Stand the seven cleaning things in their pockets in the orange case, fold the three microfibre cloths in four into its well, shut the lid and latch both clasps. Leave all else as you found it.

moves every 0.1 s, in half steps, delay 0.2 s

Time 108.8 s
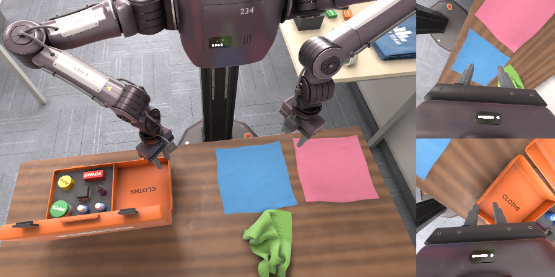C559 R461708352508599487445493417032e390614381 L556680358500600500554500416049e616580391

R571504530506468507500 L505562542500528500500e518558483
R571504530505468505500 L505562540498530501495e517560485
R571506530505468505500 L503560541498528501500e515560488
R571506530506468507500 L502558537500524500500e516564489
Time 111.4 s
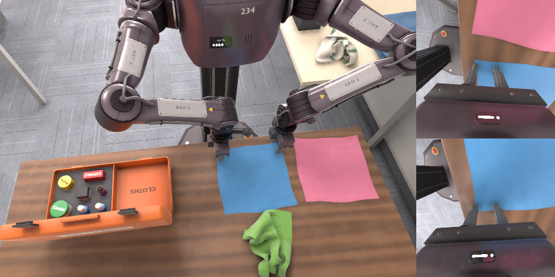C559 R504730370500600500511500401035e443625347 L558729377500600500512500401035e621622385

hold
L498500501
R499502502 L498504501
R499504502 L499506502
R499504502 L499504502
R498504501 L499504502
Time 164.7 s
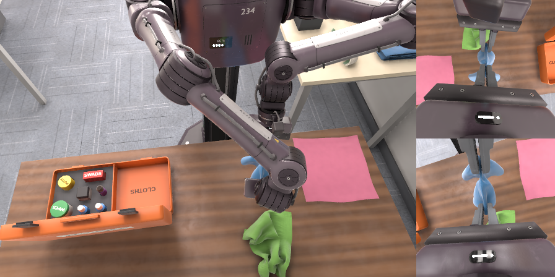C559 R533695326504590544600499491009e482605352 L534680340496589455400500509004e604590375

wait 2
R497498505500500500540
R497498505500500500540
R497500503498500501540
R497500503498500501540
R497498505500500500540
R497498505500500500535
hold
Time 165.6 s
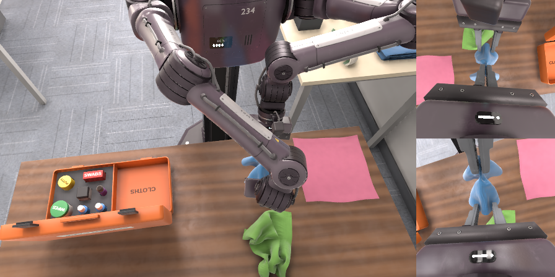C559 R533695326504590543600500491044e482605352 L534680340496589455400500509004e604590375

hold
hold
hold
hold
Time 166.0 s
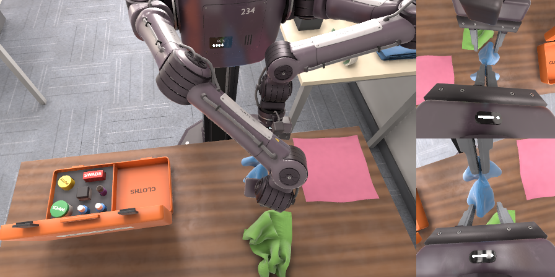C559 R533695326504590543600500491064e482605352 L534680340496589455400500509004e604590375

hold
hold
hold
hold
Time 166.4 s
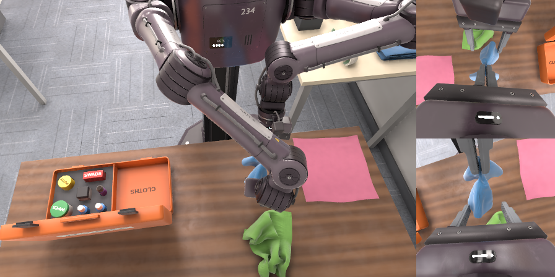C559 R533695326504590543600500491072e482605352 L534680340496589455400500509004e604590375

hold
hold
hold
hold
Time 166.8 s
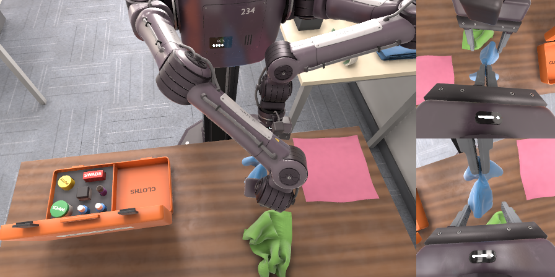C559 R533695326504590543600500491072e482605352 L534680340496589455400500509004e604590375

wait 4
R495496497502500499500
R492494492506502498500e519504507
R490490488508504498500e517500510 L499498502500502500500
R487486483510504497496 L499496502500504500500
R482488486512508497500 L499492502500510500500
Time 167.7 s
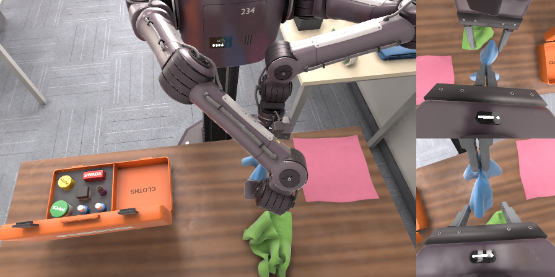C559 R532694324505589546600500490072e485605353 L534680340496589455400500510004e604590375

R478492496513514496493e485508492 L501488504500514500500
R476496504513520496500e465502485 L501486504500518500500
R474498509513522494496e456508483 L501486504500522500500
R472500512513522494500 L501486504500522500500
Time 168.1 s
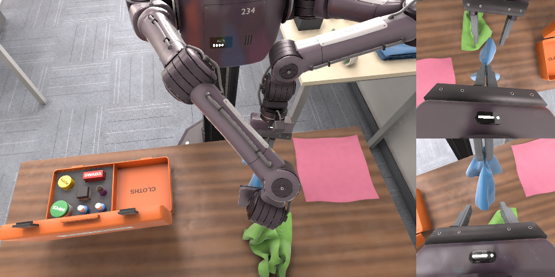C559 R529692321511584554598499482065e481605352 L535678341492589456402500518004e609590378

R474500511513522494496 L502486506500522500500
R474498509511522495500 L504484505500522500500
R474498511512522497497 L503484503500522500500
R474498511513522496500 L503486503500522500500
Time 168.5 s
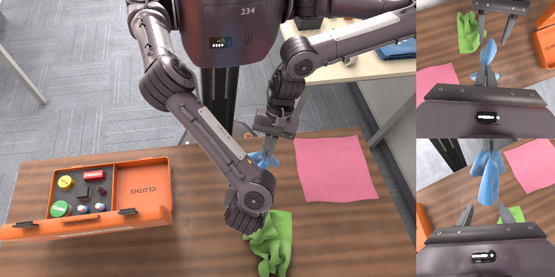C559 R524692323524577559594497465057e469608348 L536676341485589458406500535004e616591384

R474500511513522494496 L504486505501522502500
R477500513513522494500 L504484505500522500500
R480496516513522494497e437520499 L502484506500522500500
R486494523511522493500e424524504 L502482508500522500500
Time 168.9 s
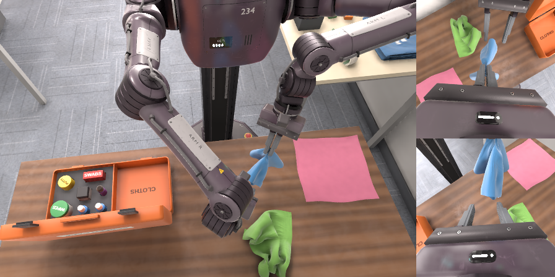C559 R518692324537571560586499449050e455612346 L537672341477589461414500550004e622592390

R491490527510522491500e420532512 L502480508500522500500
R496488530509522489500 L500478508500522500500
R499486534508522490495 L502476506500522500500
R499484535508522490500 L502476506500522500500
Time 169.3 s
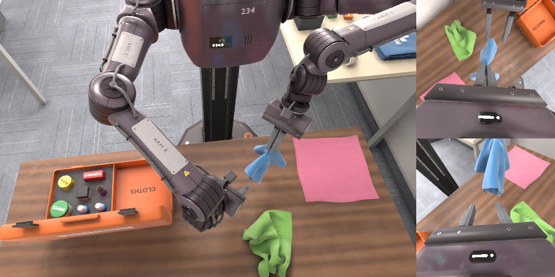C559 R516691329551563559576499435047e436619348 L538669343471589466424500565004e625593395

R499484534509522489497 L502476508500522500500
R499484534509522489500 L503476510500522500500e509494516
R501484533508522490497 L503476510500522500500e506492515
R501484533508522490500 L502478508500522500500
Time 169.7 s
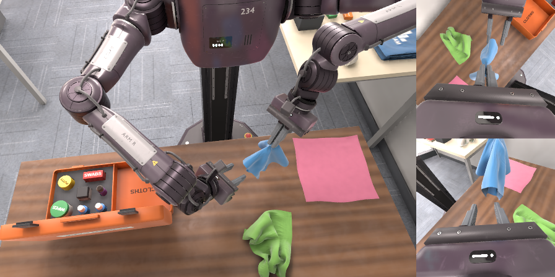C559 R516688336565555552563498423039e418628356 L538663344465589471436500577004e628592399

R498484532509522489500 L502478508500522500500
R498484530508520490500 L504478507500520500500
R499488525506518492500 L504480507500518500500
R499492519505512495500 L502486506500514500500
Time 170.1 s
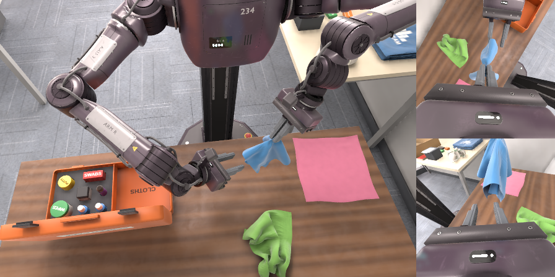C559 R516685342577546543549499413036e406635367 L539658345461589477450500587003e629591402

R499494513503508495497 L501492504500508500500
R502496506501504498500
hold
hold
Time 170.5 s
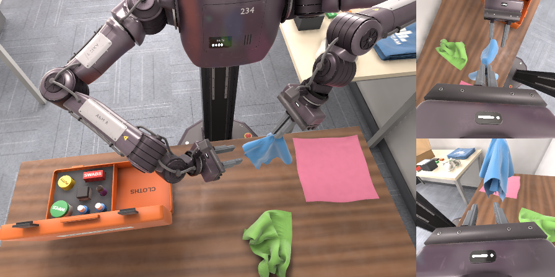C559 R516683346583542537541500409036e402636371 L539656346459589481458500591003e629591403

hold
hold
hold
hold
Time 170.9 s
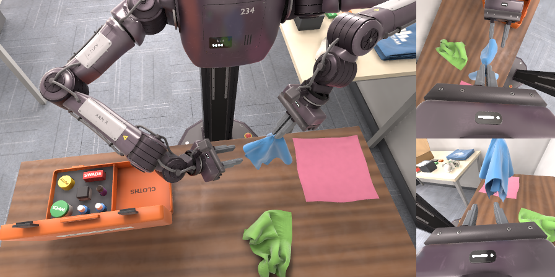C559 R516683346583542538541500409033e402636371 L539656346459589481458500591003e629591402

hold
hold
hold
R502500501
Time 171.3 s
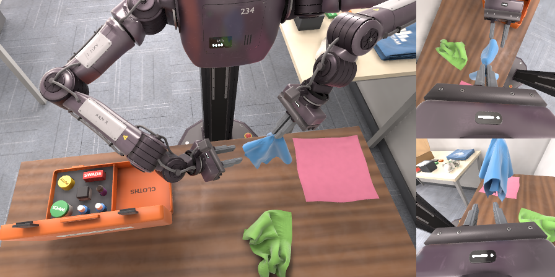C559 R516683346583542538541500409033e402636371 L539656346459589481458500591003e629591402

hold
hold
hold
hold
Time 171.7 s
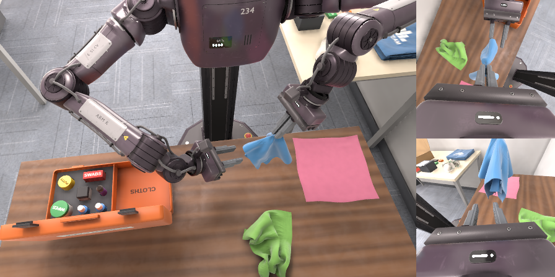C559 R516683346583542538541500409033e402636371 L539656346459589481458500591003e629591402

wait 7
R504500501500500500486
R510500499
R517502502
R522504504
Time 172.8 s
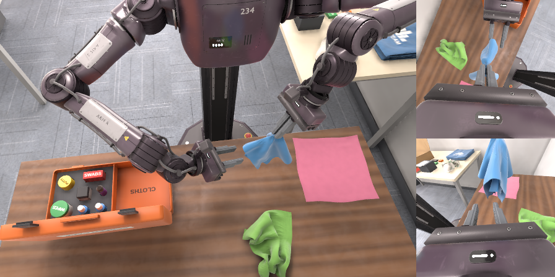C559 R517683345583542538542500409033e403637370 L539656346459589481458500591003e629591402

R525506510
R526506512
R528508513
R528510513
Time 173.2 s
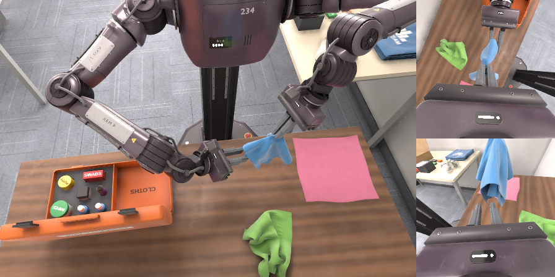C559 R523685347583542538542500409019e406639368 L539656346459589481458500591003e629591402

R524510512
R522510513
R517508510
R512504507
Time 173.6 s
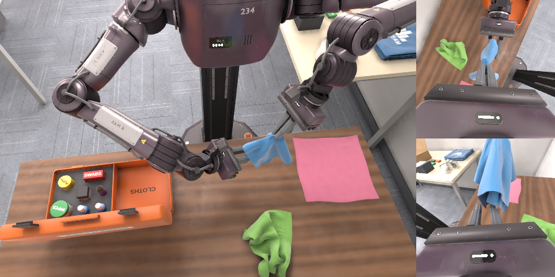C559 R529687349583542538542500409019e409642367 L539656346459589481458500591003e629591402

R505502505
hold
hold
hold
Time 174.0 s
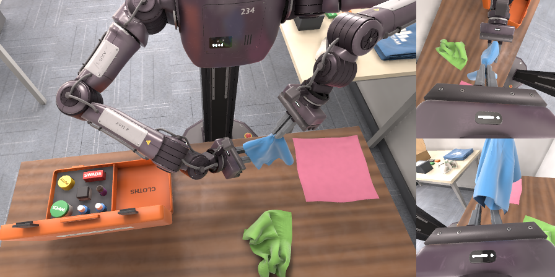C559 R530688350583542538541500409019e410643366 L539656346459589481458500591003e629591402

R501500502
hold
hold
hold
hold
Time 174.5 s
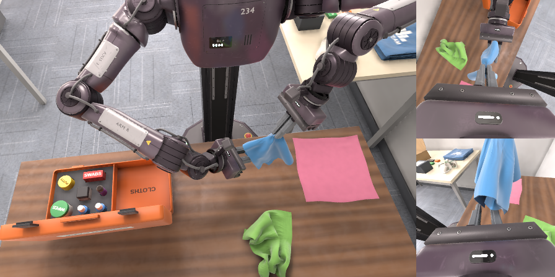C559 R530688350583542538541500409019e410643366 L539656346459589481458500591003e629591403

hold
R499498502500500500481
hold
hold
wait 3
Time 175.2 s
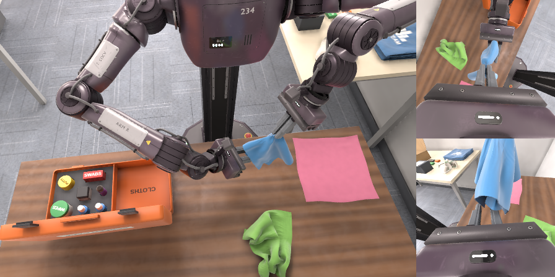C559 R530688350583542538541500409005e410643366 L539656346459589481458500591003e629591403

hold
hold
hold
hold
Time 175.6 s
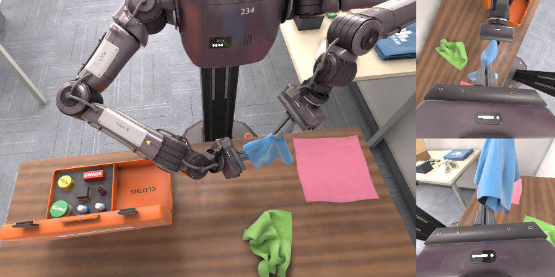C559 R530688350583542538541500409001e410643366 L539656346459589481458500591003e629591403

hold
hold
hold
R494494502497502505500 L503500503499502502500
R486488502496504509500 L507500504497506505500
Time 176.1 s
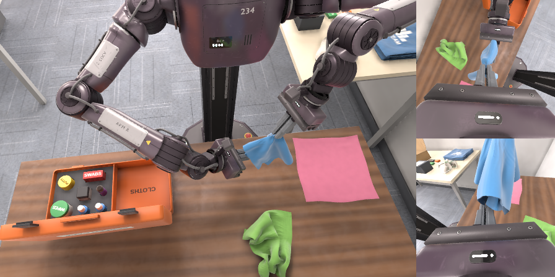C559 R530688350583542538541500409001e410643366 L539656346459589481458500591003e629591403

R475478501492506517500 L514502505496508507500
R468470498490508524500 L518504505496510509500
R466464497489510528500e484454496 L520506505495510512500
R468460498490510530500 L518508503495510514500
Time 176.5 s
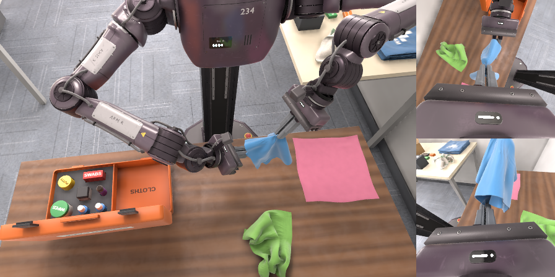C559 R525684349578554531537500407001e406637367 L542657346453586481463500593003e633595407

R477456498490508530500 L514512505495510514500
R482452497490508530500 L509516504495508512500
R485448498492508531500 L507518502497508511500
R485448500492508531500 L507516502497508511500
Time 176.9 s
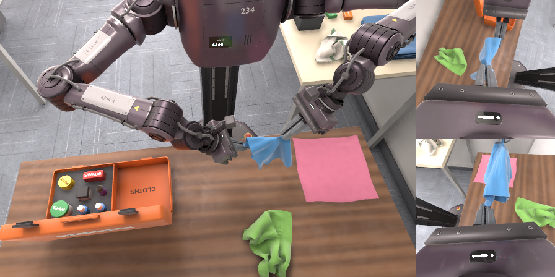C559 R520674348566573521530500405001e406627365 L545660347443580482470500595003e637602414

R489448499492508531500e539434462 L507514502495506512500
R496448499492508531500e546418464 L505514505497506511500
R502450501492508531500e557416468 L505512505498506509500
R507452502492508531500e569414473 L505508503498504507500
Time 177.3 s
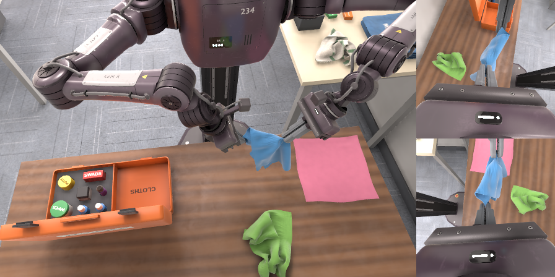C559 R518663347547587512524500403001e414613357 L547663347435575483475500597003e639606419

R511452503494508531500e572406482 L503508503499504504500
R511456503495508528500e571410493 L501506502499506504500
R507468502495506520500e554436500 L501504502
R502478501497504513500e534460503 L501502502499502502500
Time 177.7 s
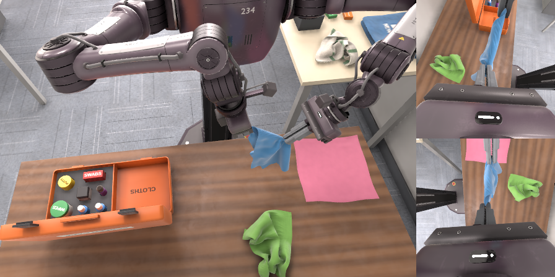C559 R520652348526596505517500402001e429593354 L548665347431571485479500598003e639607420

R496488501e518480503
R497496503498502501500
hold
R499498502500500500500
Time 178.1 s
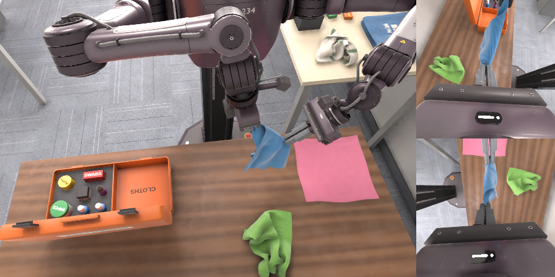C559 R521650348520598503515500401001e434587354 L548666347430570486480500598003e639608420

R499498502
hold
hold
hold
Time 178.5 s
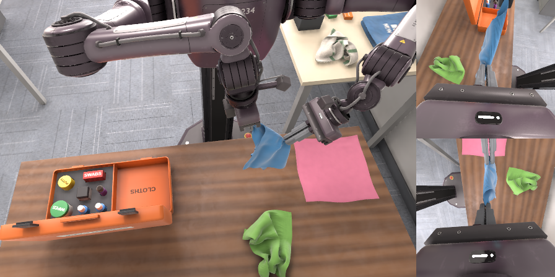C559 R521650348520598503515500401001e434587354 L548666347430570486480500598003e639608421

R494498502
R494498502 L497498503
hold
hold
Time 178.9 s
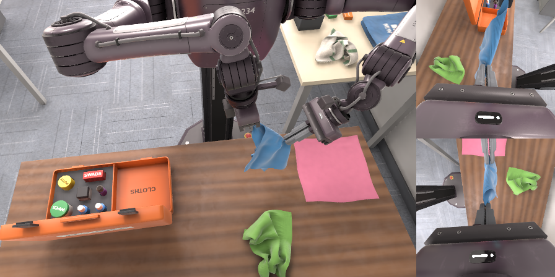C559 R520650347520598503515500401001e434587354 L548666347430570486480500598003e639608420

hold
R496500501
L496500501499500498537
hold
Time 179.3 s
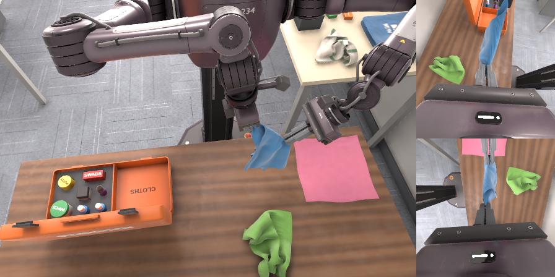C559 R520650347520598503515500401001e434587354 L548666347430570486480500598003e639608421

L499498502500500500500
hold
hold
hold
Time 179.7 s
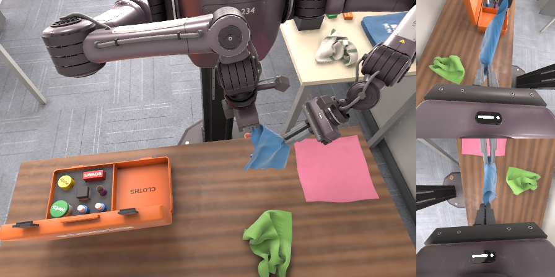C559 R520650347520598503515500401001e433587354 L548666347431571486480500598022e639608420

hold
hold
hold
hold
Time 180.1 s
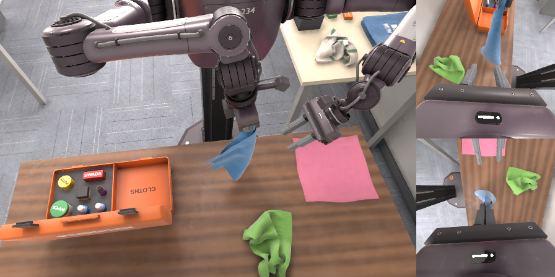C559 R520650347520598503515500401001e433587354 L548666347431571486480500598040e639608420

hold
hold
hold
hold
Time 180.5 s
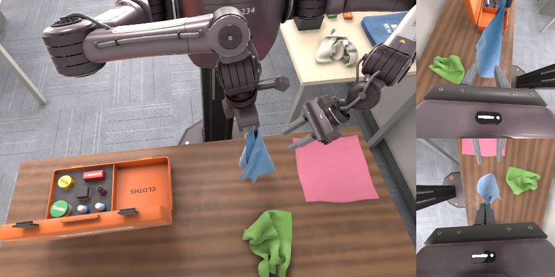C559 R520650347520598503515500401001e433587354 L548666347431571486480500598040e639608420

hold
R499494502501500502500 L503502503501502502500
R499488502499502504500e512478505 L514506506499502504500
R499482502498502509500e519464509 L527512509498502509500
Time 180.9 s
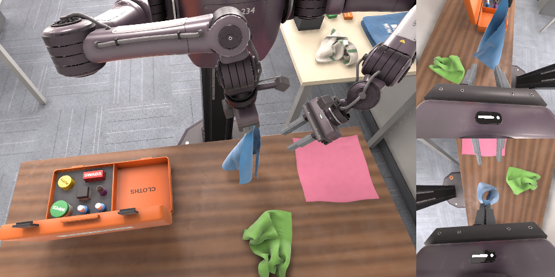C559 R520649347520598503515500401001e434587354 L549666347430570486481500598040e639608421

R499476504499502511500e526462512 L537518513497504513500
R499474504497504513500e531458516 L537528513498506515500
R499474502497504513500e533454520 L528534511498506515500
R496478501499502511500e528462517 L514542506498504515500
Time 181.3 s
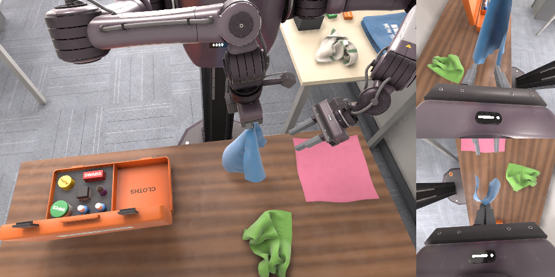C559 R521645348512599502513500401001e439578357 L556671349424563487483500599040e641612428

R496482501500502508500e521468517 L501550504498504515500
R496482501500502506500e519472516 L493556504497504518500
R496482501500500506500e519476516 L491556505497502518500
R497484503499500504500e519478516 L491552507498502515500
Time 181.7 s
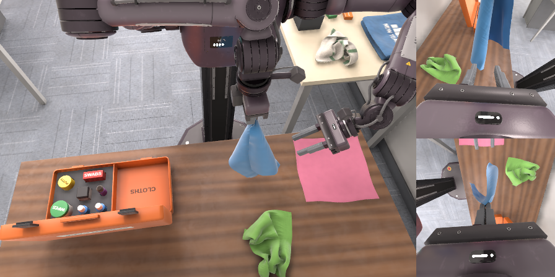C559 R520640347505600501512500401001e444570362 L558682350416552489487500599040e640614427

R499486504497500505500e517478516 L493546506499502513500
R497488503499500504500e516480514 L495534504498500509500
R496492501e511486511 L495522504498500507500
R497496503500500500500
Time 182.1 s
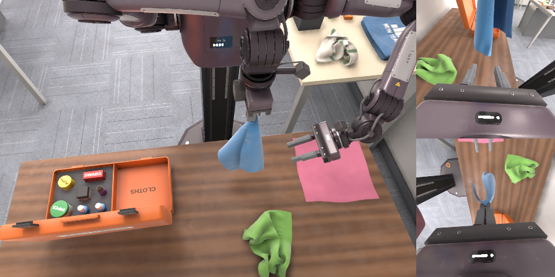C559 R520637347501600500512500401001e447565365 L557692350411543490488500599040e640617422

hold
hold
hold
hold
